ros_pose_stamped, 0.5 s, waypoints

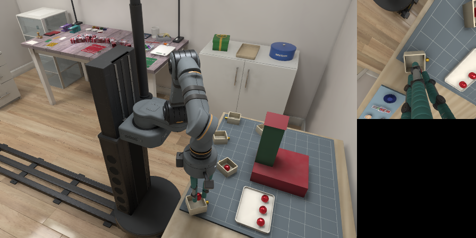R 416 -296 90, 2 0 -100, 20 98 0, 25. Base. Camera 561 -795 804, -32 73 -61, 92 40 0
pose: {position: {x: 0.4158, y: -0.2958, z: 0.0902}, orientation: {x: 0.098, y: 0.995, z: 0.000, w: 0.008}}
gripper: {position: 0.0250}
base: {forward: 0.0000, left: 0.0000, turn_left: 0.000}

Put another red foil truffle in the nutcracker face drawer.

pose: {position: {x: 0.4112, y: -0.2976, z: 0.0798}, orientation: {x: 0.186, y: 0.983, z: 0.001, w: 0.006}}
gripper: {position: 0.0235}
